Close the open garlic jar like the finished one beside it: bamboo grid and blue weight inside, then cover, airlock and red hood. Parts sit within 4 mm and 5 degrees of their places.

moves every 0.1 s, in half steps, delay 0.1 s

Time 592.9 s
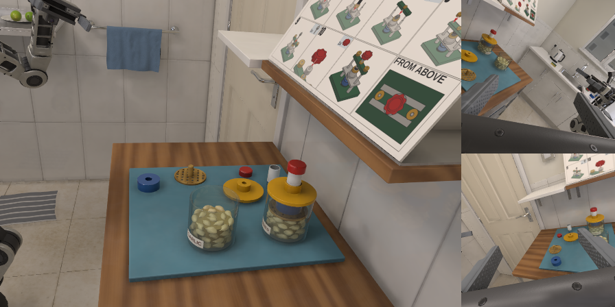C528 R407539390578507563562511422110e352606348 L405542493556511418428457446110e347600557

hold
B505500503
B516500510
B531501520
B544501529
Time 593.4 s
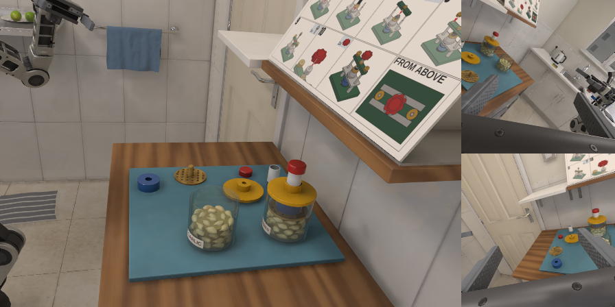C528 R415539393576507565564511424110e362606351 L410541497558511419429458443110e350600560

B553501534
B555502535
R502500502 L500500502 B553502534
B545501529
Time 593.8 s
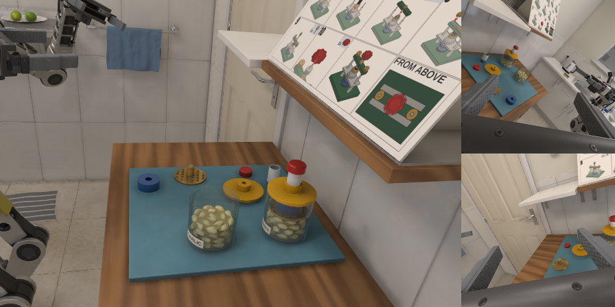C528 R441539408569507572571511430110e387606358 L427542510566511425435457437110e359600566

B533501522
B518501512
R494498497 L496498496
hold
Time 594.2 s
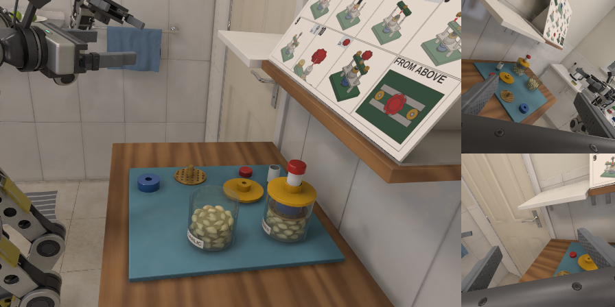C528 R456539418565507576575511435110e409606367 L436542520570511429439457433110e366600572

hold
hold
hold
hold
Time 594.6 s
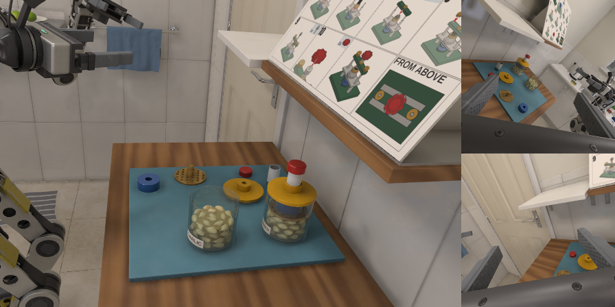C528 R455539417565507575575511434110e408606367 L435542519570511429439457434110e366600572

R513518507494502505460
R528540513489506511460
R541562522484508518460
R548576531478510522474
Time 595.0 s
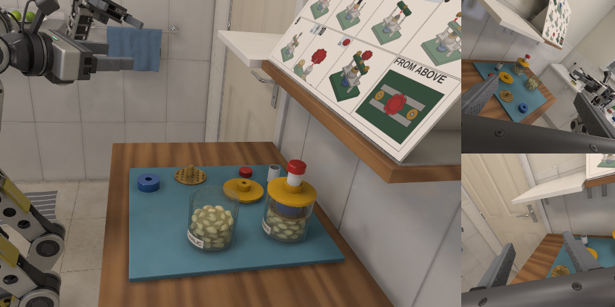C528 R459545419567515573572512432057e407606366 L435542519570511429439457434110e366600572

R546584535476512523500
R542584538476512523500
R539586542477512525500
R535586544477512525500e531468489
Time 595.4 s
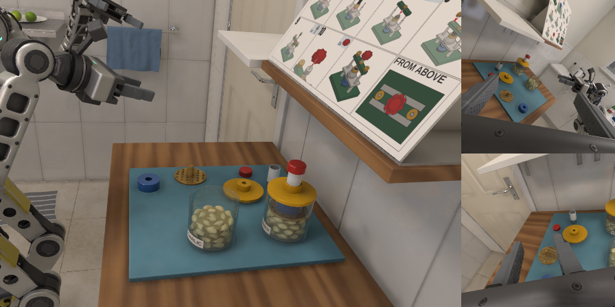C528 R469564428567539563564511424044e406603362 L435542519570511429439457433110e366600572

R531584545476512523500e543472503
R529584547476512523500e552478518
R527584547477512525500e556490536
R525584548477512525500e556504554
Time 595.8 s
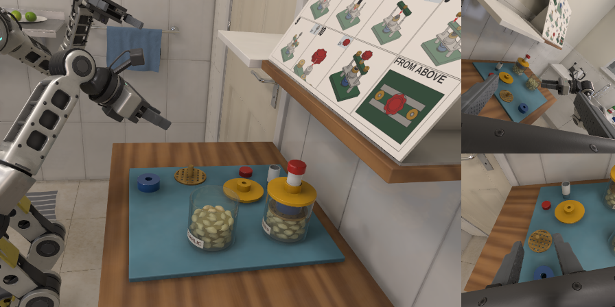C528 R476583438563562547555508417044e415597362 L435542519570511429439457433110e366600572

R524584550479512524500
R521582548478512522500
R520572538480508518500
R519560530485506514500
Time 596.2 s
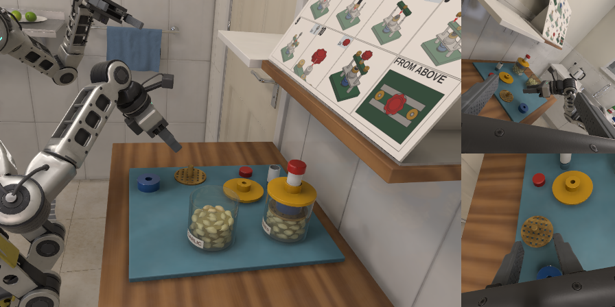C528 R482603449553580528546501411044e428599379 L435542519570511429439457433110e366599572

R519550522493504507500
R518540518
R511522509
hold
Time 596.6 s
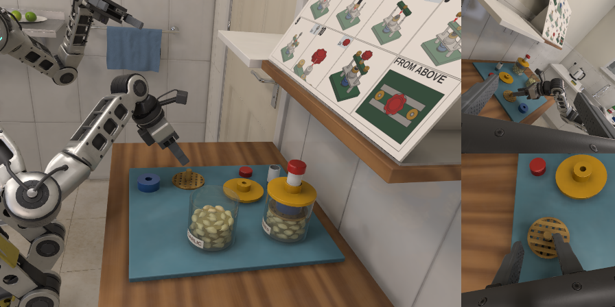C528 R485612453551583525545499410044e429601383 L435542519570511429439457433110e366599572

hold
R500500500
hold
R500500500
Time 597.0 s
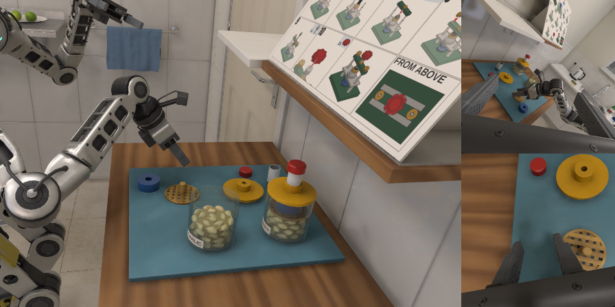C528 R485612453551582525545500410044e429601383 L435542519570511429439457434110e366599572

R500500496500502502500
R498498480500508502500
R494498460500516500500
R489500439500524500500
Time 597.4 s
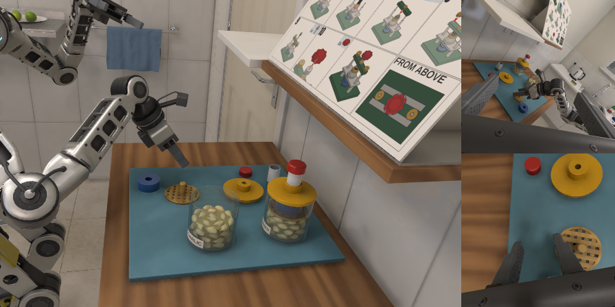C528 R485612450551583523541500409044e428601382 L435542519570511429439457434110e366600572

R488500425500530502500
R489500433498524502500e482476448
R493500451498516502500e489474455
R495500474
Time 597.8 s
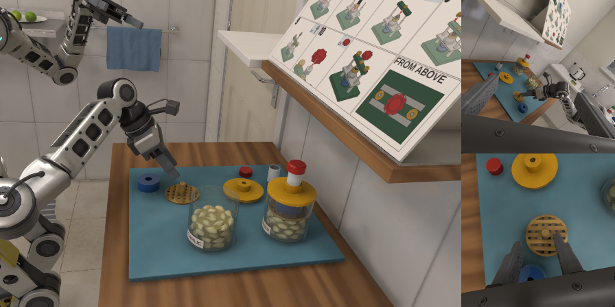C528 R483612436554583512523500403044e424599372 L435542519570511429439457434110e366599572

R499500492500502500500
hold
hold
R513522505
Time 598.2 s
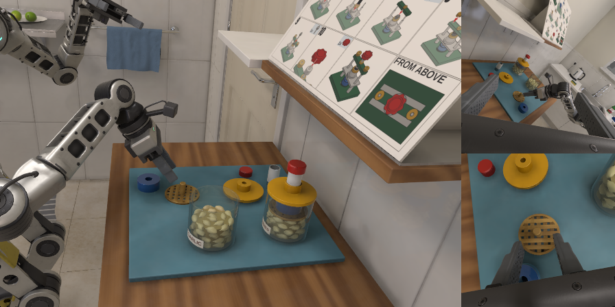C528 R482612433554584511521500402044e423597369 L435542519570511429439457434110e366600572

R527542507
R527544507
R521536506
R514522502
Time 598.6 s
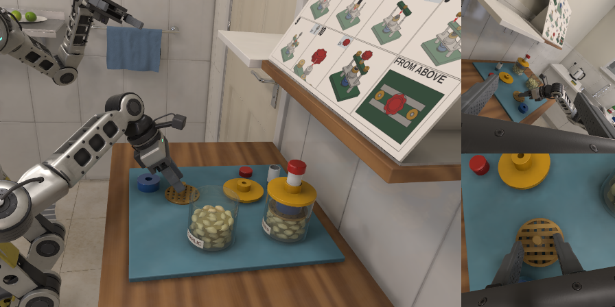C528 R488620435554584511521500402044e422599371 L435542519570511429439457433110e366600572

R508512501
hold
hold
R500500500500500500460
R500500500500500500460
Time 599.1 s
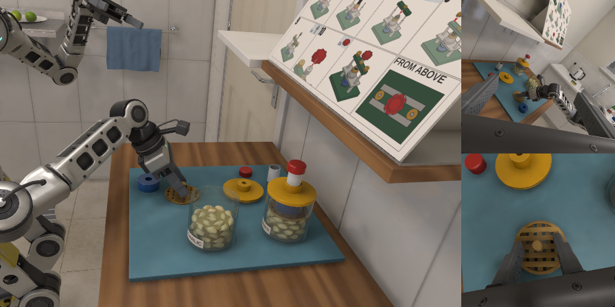C528 R489622435554584511521500402044e422600372 L435542519570511429439457433110e366600572

R500500500500500500460
R500500500500500500485
hold
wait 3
R502480498500502500500
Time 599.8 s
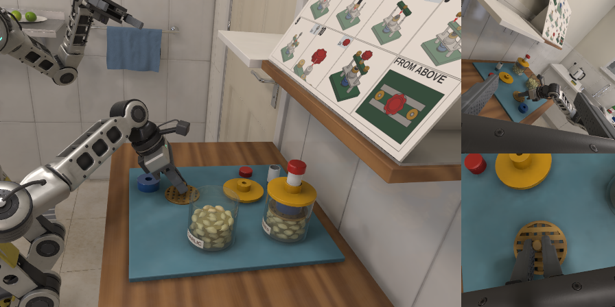C528 R489622435554584511521500402013e422600372 L435542519570511429439457434110e366600572

R506456495500506500500
R518434484500510500500
R531424472500514500500
R542424457500516500500e536450496
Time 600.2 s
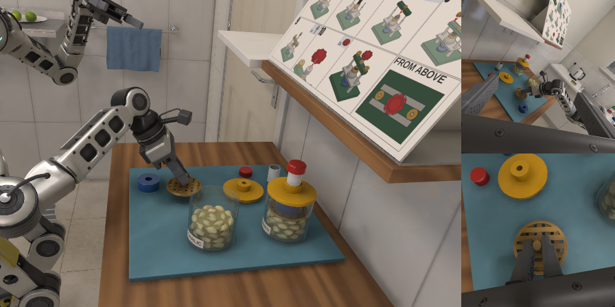C528 R491613433554583509517500401013e425597373 L435542519570511429439457434110e366600572

R545428449500516500500e529446487
R543436437500516500500
R541444429500516500500
R538454421500516500500
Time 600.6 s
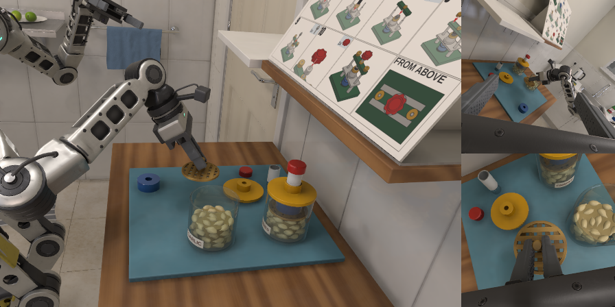C528 R500597422555584502504500400013e431587371 L435542519570511429439457434110e366599572

R533466416500516500500
R523488417500516500500
R514506426500512498500
R505524451
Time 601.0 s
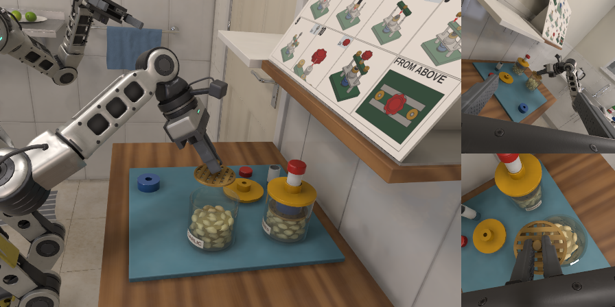C528 R507590404554584496492500400013e430581366 L435542519570511429439457434110e366600572

R500530478500502500500
R499520494
hold
hold
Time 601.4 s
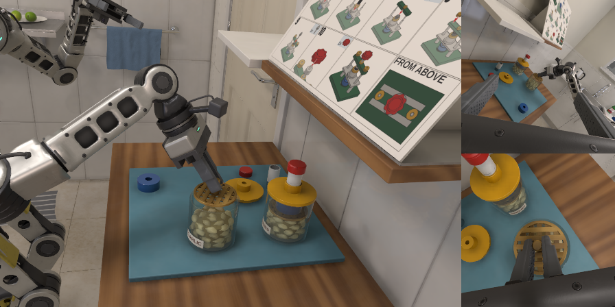C528 R508595397554584495489501401013e426582362 L435542519570511429439457434110e366600572

R500500500
R500502500
R500504500
R500510500
R500528502
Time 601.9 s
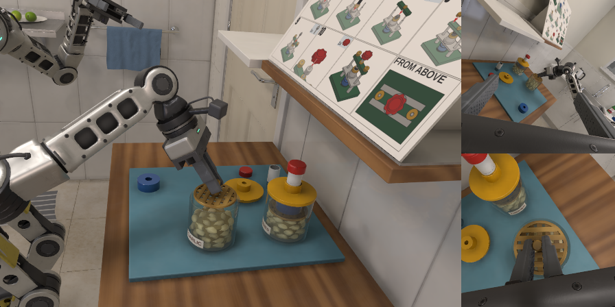C528 R508596397554584495489500401013e426582362 L435542519570511429439457434110e366599572

R500546502
R500546500
R500536500
R500524500
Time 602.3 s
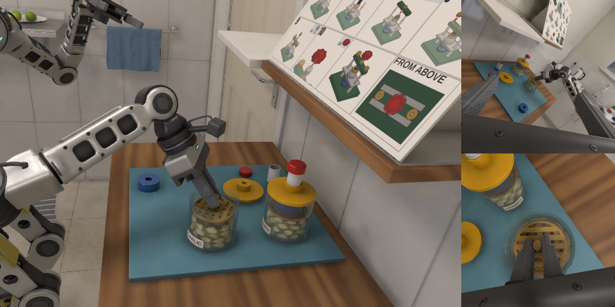C528 R508605397554584495489500401013e424584361 L435542519570511429439457434110e366599572

R500518500
hold
hold
hold
R500504500500500500515
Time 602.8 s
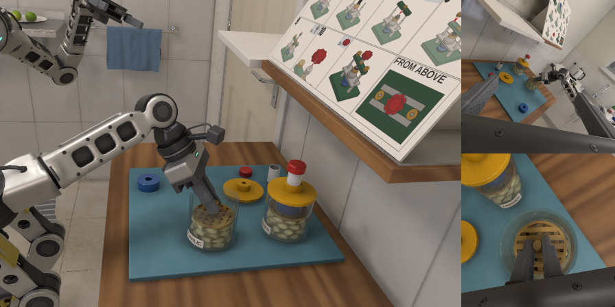C528 R508608397555584494489500401013e423585360 L435542519570511429439457434110e366599572

hold
hold
hold
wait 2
R500476500
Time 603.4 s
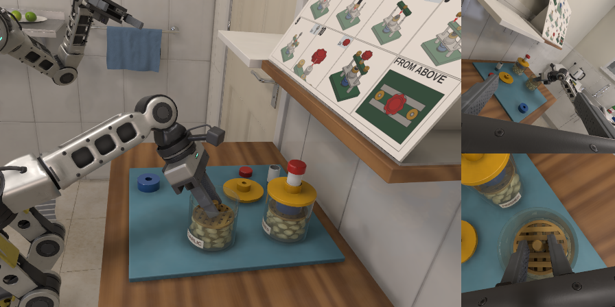C528 R508608397555584494489500401028e422585360 L435542519570511429439457434110e366599572

R498452500
R492446505500498500500e515490508
R483456514498496502540
R462478536499488506540
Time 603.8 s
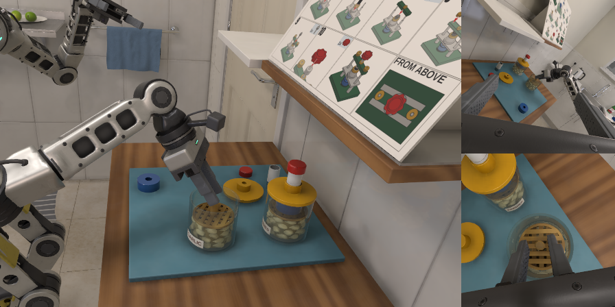C528 R507600398555584495490500401028e424584361 L435542519570511429439457434110e366599572

R438498559499482508540
R425510569499480508519
R421516571499478508500
R421522573499478510500
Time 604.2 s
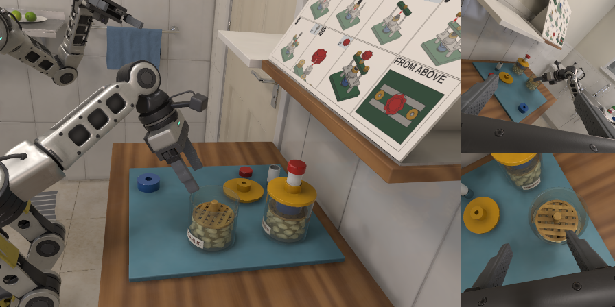C528 R495598409551586500502499400078e424584361 L435542519570511429439457434110e366599572

R421524573501478510500e503506506
R423526573501478510500e507504509
R425528573499478510500e514502515
R431534570499480510500e514506517
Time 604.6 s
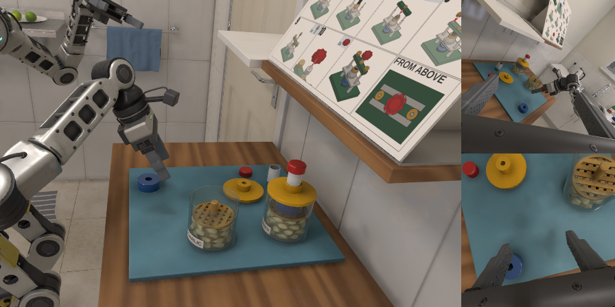C528 R475604427543590508521499402078e426586364 L435542519570511429439457434110e366600572

R440538561499482508500e511516523
R463538544501488506500
R485534528
R497522512
